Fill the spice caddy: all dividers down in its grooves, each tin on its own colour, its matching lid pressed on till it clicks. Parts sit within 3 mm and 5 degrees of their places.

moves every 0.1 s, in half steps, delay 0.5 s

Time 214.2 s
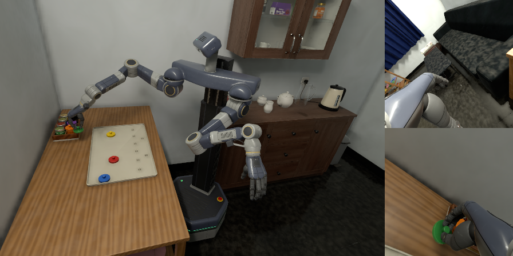C531 R345680530501600500403501477009t516532624i524556625m506555626r490542557l478541551e416610598 L577674420500600500483500599096t515512623i521394624m504394625r487393622l472396602e523663481

R455534516
R483536510
R497520505
hold
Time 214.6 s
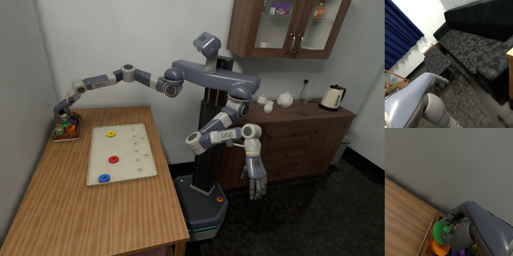C531 R326677535501600500403501477009t516532624i524557625m506555626r490542556l478541551e413615592 L577674420500600500483500599096t515512623i521394624m504394625r487393622l472396602e523663481

hold
hold
hold
hold
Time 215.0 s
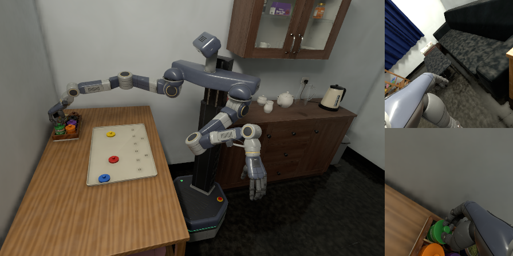C531 R317685538501600500403501477009t516532624i524556625m506555626r490543556l478541551e410624584 L577674420500600500483500599096t515512623i521394624m504394625r487393622l472396602e523664481

hold
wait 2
R502498499505500505500
R501500496508500508500
R500502498507500506500t499517495m500489494
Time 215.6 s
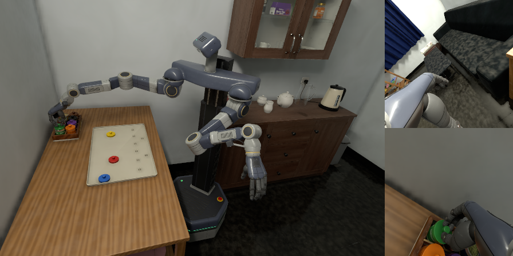C531 R317685538500600500403501477009t516532624i524556625m506555626r490543556l478541551e410624584 L577674420500600500483500599096t515512623i521394624m504394625r487393622l472396602e523664481

R502506500
R504516501
R504524501
R503530503i499494498m499490495
R503538503
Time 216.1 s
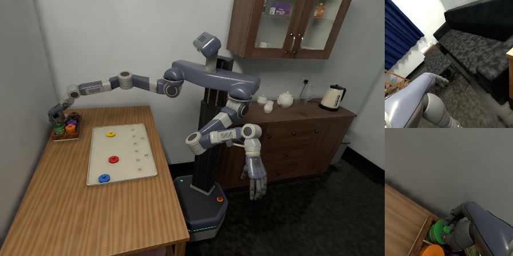C531 R317685537497600504403498477009t516532624i524556625m506555626r490543556l478541551e410624583 L577674420500600500483500599096t515512623i521394624m504394625r487393622l472396602e523664481

R504540501t501519494i499494498m499491497
R504532501
R504516501
R502502500e500490502
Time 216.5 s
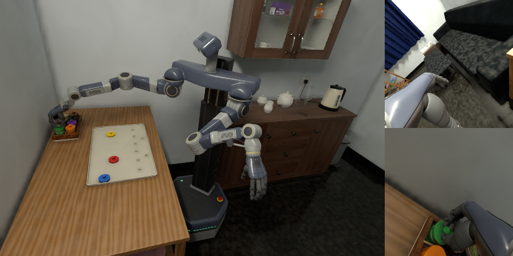C531 R317687537495600504403496477010t515530625i524555625m507555624r490543556l478541551e410626583 L578674420499600500483500599096t515512623i521394624m504394625r487393622l472396602e523663481

R502498500
R504498501
hold
hold
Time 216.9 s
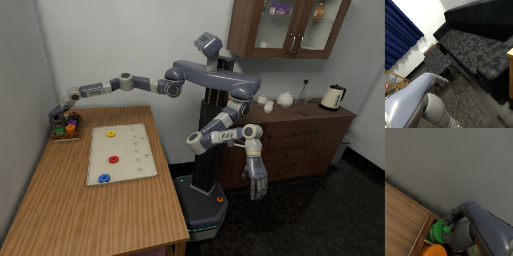C531 R317688537496600504403497477009t515532624i524556625m506556626r490543556l478541551e410626582 L577674420499600500483499599096t515512623i521394624m504394625r487393622l472396602e523664481

hold
hold
Rt501509498i499496499m500495498
R504500501t500499500i500499500m500499500
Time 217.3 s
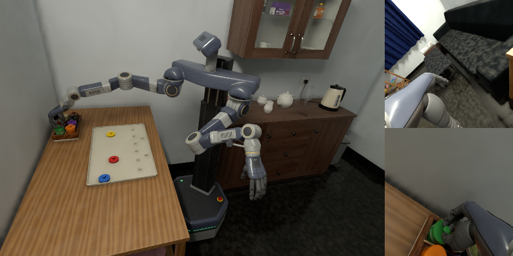C531 R317688537497600505403498477009t515532624i524556625m506555626r490543556l478541551e410625583 L577674420500600500483500599096t515512623i521394624m504394625r487393622l472396602e523663482

Rt500499500i500502500m500501500
R504498501t500498500i500503500m500503500
R504494501t500497500i500504500m500504500
R504486501t500493500i500510500m500512500r500499502l500499501
R507470497t500492500i500511500m500513499r500497503l501497503
R516456494t500497500m500510499r500498506l501498505
R544462480l500499503
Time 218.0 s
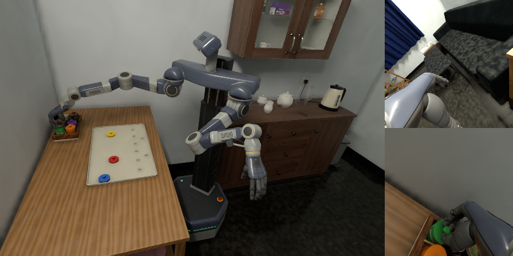C531 R317688537497600505403498477013t515529625i524558625m506557626r490543556l478541551e410625583 L577674420500600500483500599096t515512623i521394624m504394625r487393622l472396602e523663482

R572478466m500501500r500500503l500500502e511456531
R590496458i499500500m500499500r500500502l500501503e512456528
R595508455499500498500r500500502e512462519
R595512455r500500502
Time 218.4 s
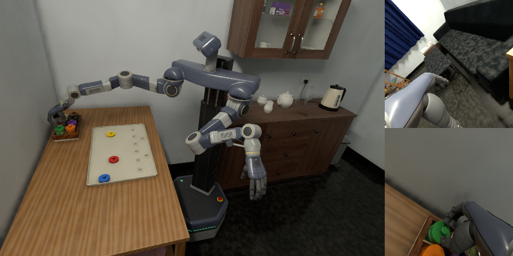C531 R318683537497600505403498477032t515522625i524569625m506570625r490540559l479539554e411621585 L577674420500600500483500599096t515512623i521394624m504394625r487393622l472396602e523663482

R595514455499500498500r500500502l500500502
R595514453r500500502
R595516453499500498500e498508500
R595514453l501499501e496510493
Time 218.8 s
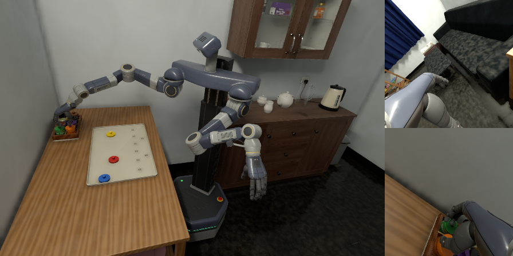C531 R336681528496600504403497477031t515524625i524570625m506570625r490540563l478540557e413612591 L577674420500600500483500599096t515512623i521394624m504394625r487393622l472396602e523663481

R595514455499500498500e494504482
R595514453e493498476
R595514453499500498500e492500465
R595514455e491504461
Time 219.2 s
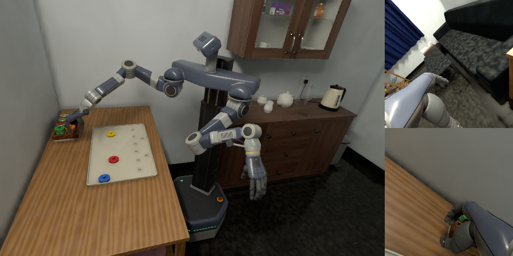C531 R356685518497600503403498477031t515524625i523570625m506570625r490540565l478540559e414609593 L577674420500600500483500599096t515512623i521394624m504394625r487393622l472396602e523663481

R595514455e490506456
R595514455498500500500e490510446
R593516454e490516440
R591516456499500498500e492518437
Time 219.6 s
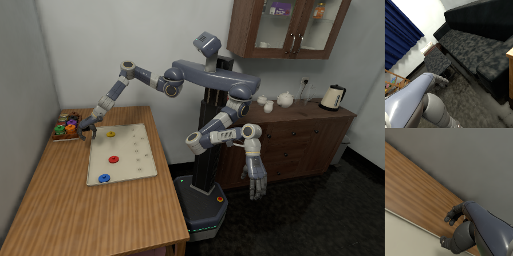C531 R377688508498600502403499477031t515524625i523570625m506570625r490540566l479539560e413609588 L577674420500600500483500599096t515512623i521394624m504394625r487393622l472396602e523664481

R582518460e496516437
R562520472
R539518483
R518512492
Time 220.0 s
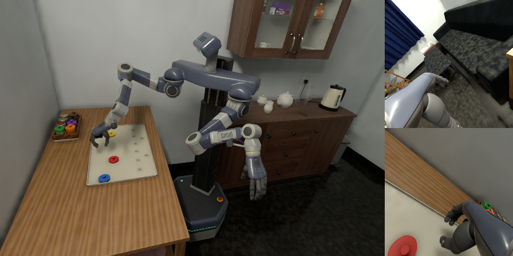C531 R397691498499600501403499477031t515524625i523570625m506570625r490540566l479539560e411612577 L577674420500600500483500599096t515512623i521394624m504394625r487393622l472396602e523663481

R506504499
hold
hold
hold
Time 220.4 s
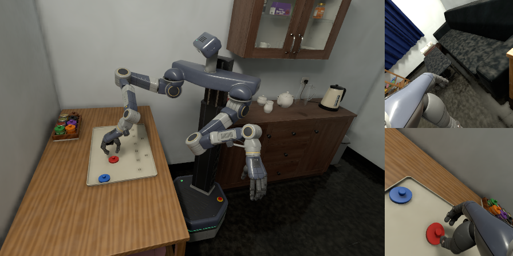C531 R411696492499600500403499477031t515524625i523570625m506570625r490540566l479539560e411615566 L577674420500600500483499599096t515512623i521394624m504394625r487393622l472396602e523664481

hold
hold
R500500502
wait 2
R502498500
hold
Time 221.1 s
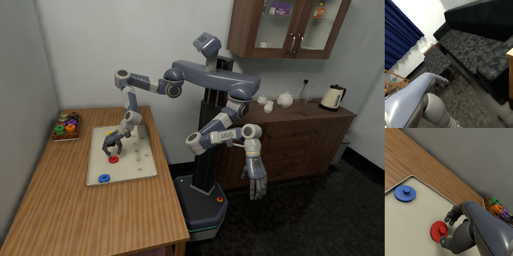C531 R412696491500600500403500477031t515524625i523570625m506570625r490540566l479539560e411616565 L577674420500600500483499599096t515512623i521394624m504394625r487393622l472396602e523664481

R502506500t500506500i500495500m500495500
R502518500498500500500
R502524500t500506500i500495500m500495500
R500524500t500505500i500495500m500495500
R502516500t500505500i500495500m500495500
Rt500505500i500495500m500495500
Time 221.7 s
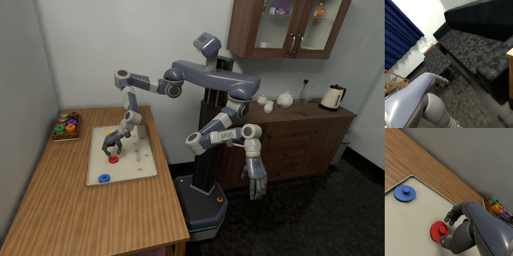C531 R411697491500600500403500477029t515525625i523569625m506569625r490540566l479539560e411616565 L577674420500600500483499599096t515512623i521394624m504394625r487393622l472396602e523664481

Rt500505500i500494500m500495500
R502500500t500500499i500496500m500500499
Rt500508497i500497498m500497498l500500499
Rt501515495i499495497m500495497r500500497l500500497
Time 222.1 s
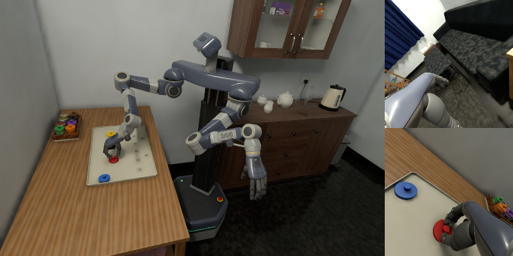C531 R411702491500600500403500477015t515532625i523562626m506562625r490540566l479539560e410620565 L577674420500600500483499599096t515512623i521394624m504394625r487393622l472396602e523664481

Rt502517495m500493498l501500497
R501498502t502513496m500495498r500500497
R497488505m499494498r500500497l501501497e502486500
R487470511
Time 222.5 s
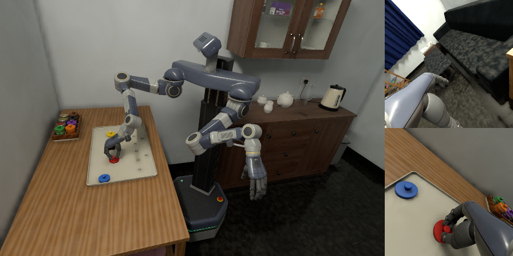C531 R412702491500600500403500477012t515532625i524558626m506560625r490540566l479539560e410620565 L577674420499600500483500599096t515512623i521394624m504394625r487393622l472396602e523664481

R468460523500502500500i499494498r500500497
R442460538500506500500r500500497l500500498
R424464550500506500500e505470565
R417468556500506500500r500501497l500500498e508474562
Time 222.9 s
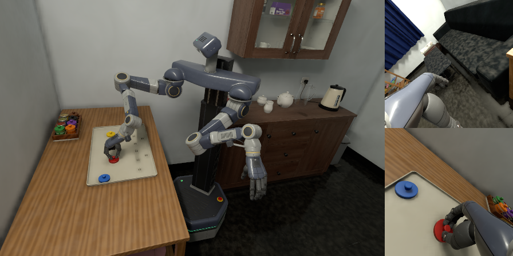C531 R411702491500600500403500477010t515535624i524559625m506560625r490540562l479539557e410619565 L577674420500600500483499599096t515512623i521394624m504394625r487393622l472396602e523664481

R415472556500506500500e510480560
R415474556500508500500e512484554
R415472556500508500500i498493498r499501499l500501499e513486548
R415470556500506502500e513490542
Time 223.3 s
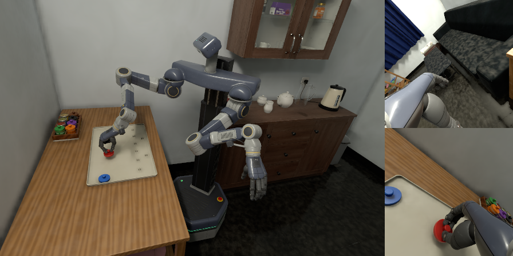C531 R399694499500600500402500480010t515535624i524559625m506560625r490540559l479540554e411613576 L577674420500600500483499599096t515512623i521394624m504394625r487393622l472396602e523664481

R415472556500506502500e512492536
R415472556500508502500r500501499l500501499e510496529
R415472556500508500500e507502522
R415472556500506500500e506502518
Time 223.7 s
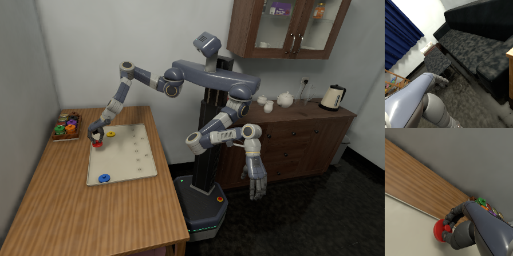C531 R380688511501600500401501486010t515535624i524559625m506560625r490541557l479540552e413609589 L577674420500600500483500599096t515512623i521394624m504394625r487393622l472396602e523663481

R417474556500506502500e502508511
R417474556500506502500e499512506
R415478556500508500500e497514497
R413484555500508500500e493520488
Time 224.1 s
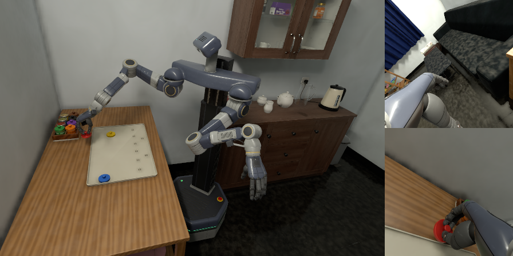C531 R360682522500600500400500491010t515535624i524559625m506560625r490542556l478541551e416608596 L577674420500600500483500599096t515512623i521394624m504394625r487393622l472396602e523663481

R415490556500506502500t501513496m500493497r500501500e488530483
R414496558500506502500t501515495i499491497m500492496e482534471
R417504556500508502500e481540460
R422518549501506502500t502516495e480542446
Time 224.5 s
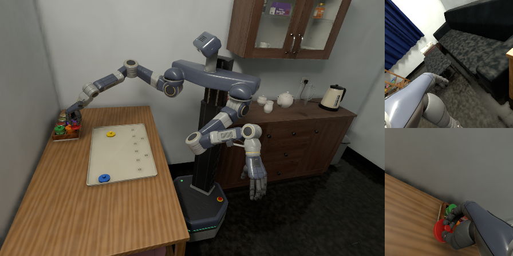C531 R341677535500600500400500496010t515535624i524559625m506560625r490542556l478542551e416610597 L577674420500600500483500599096t515512623i521394624m504394625r487393622l472396602e523663481

R444530538501504502500i498492497
R470536522
R489530510
hold
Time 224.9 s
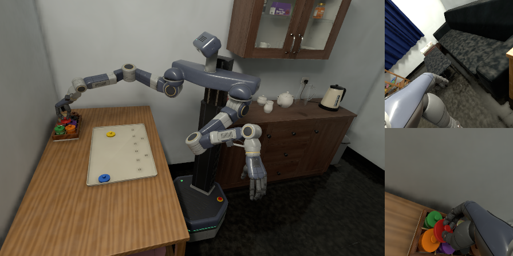C531 R321677547501600499400501501009t515535624i524559625m506560625r490543556l478542551e413617592 L577674420500600500483500599096t515512623i521394624m504394625r487393622l472396602e523663481

hold
hold
hold
hold
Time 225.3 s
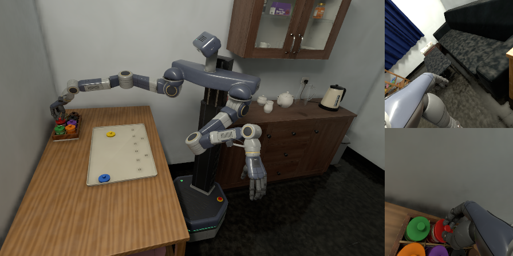C531 R313684552500600500400500503009t515535624i524559625m506559625r490543556l478542551e411624585 L577674420500600500483500599096t515512623i521394624m504394625r487393622l472396602e523663481

R504498499
hold
R504496499
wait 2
R504498501
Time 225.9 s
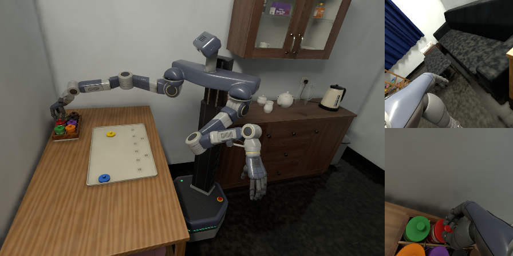C531 R312684552500600500400500503009t515535624i524559625m506559625r490543556l478542551e411624585 L577674420500600500483500599096t515512623i521394624m504394625r487393622l472396602e523663481

hold
R503506503
R503514503
R503520503
R504524501
R504526501
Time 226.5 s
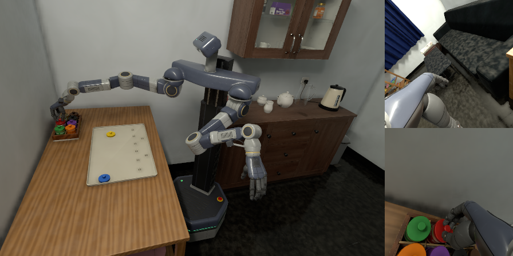C531 R313684552500600500400500503009t515535624i524559625m506559625r490543556l478542551e411624585 L577674420500600500483500599096t515512623i521394624m504394625r487393622l472396602e523663481

R504536501500500498500
R504536501
R502532500
R502516500
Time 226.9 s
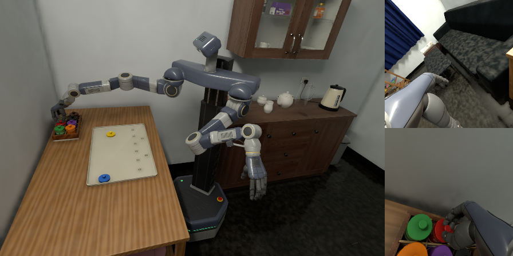C531 R313688552499600500400499503009t515535624i524558625m506559624r490543556l478542551e411626585 L577674420499600500483500599096t515512623i521394624m504394625r487393622l472396602e523663481

R502502500
R502498500
hold
hold
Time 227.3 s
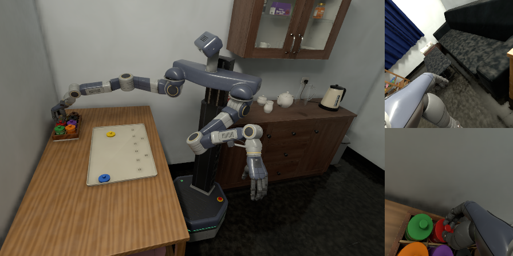C531 R313688552499600500400499503009t515535624i524559625m506560624r490543556l478542551e410628584 L578674420499600500483499599096t515512623i521394624m504394625r487393622l472396602e523663482

hold
R504502501t501513496i499495498m500494498
Rt500504499i500498500m500498500
Rt500499500i500501500m500501500
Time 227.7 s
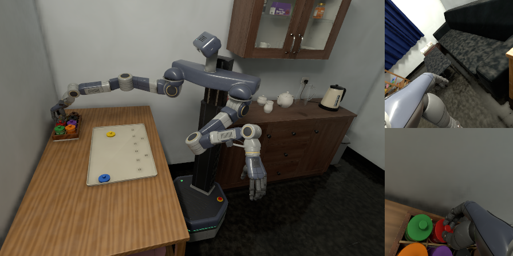C531 R313688552500600500400500503009t515535624i524559625m506560624r490543556l478542551e410627584 L577674420500600500483500599096t515512623i521394624m504394625r487393622l472396602e523664481

R504500501t500498500i500502500m500502500
R504496501t500497500i500503500m500503500
R504488499t500496500i500504500m500504500
R510470494t500491500i500509500m500510500r500498503l500499504
R521456482m500508500r500498506l500499503e504468511
R545458459500498502500i500505500m500505500r500499505l501498506e507458524
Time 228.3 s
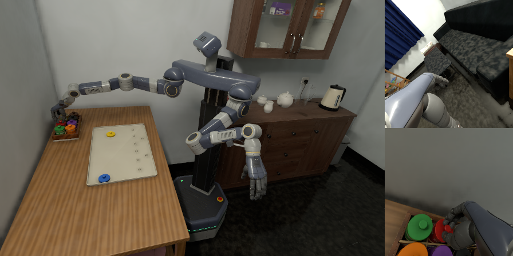C531 R313688552500600500400500503012t515534624i524560625m506561625r490543556l478542551e410627584 L577674420500600500483500599096t515512623i521394624m504394625r487393622l472396602e523663481

R566474438499496504500m501500500r500499503l500499503e510458529
R577490426499494504500r500500502l500500503e509462521
R581500420499494504500r500500502l500500502
R581506419500494502500r500500502
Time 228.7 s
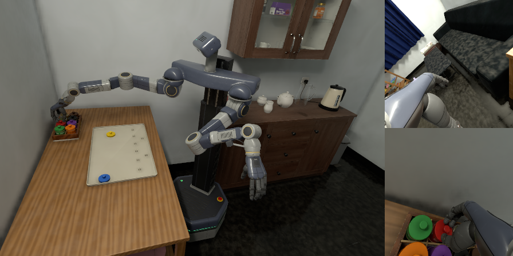C531 R314683550500600500400500503028t515526624i524568625m506570625r490541559l478541554e411623586 L577674420500600500483500599096t515512623i521394624m504394625r487393622l472396602e523663481

R581510420500494502500r500500502e499484485
R581510420501494504500r500500502l501500501e498480475
R581510420501494504500r500500502e495488468
R581510420499494504500e494496466
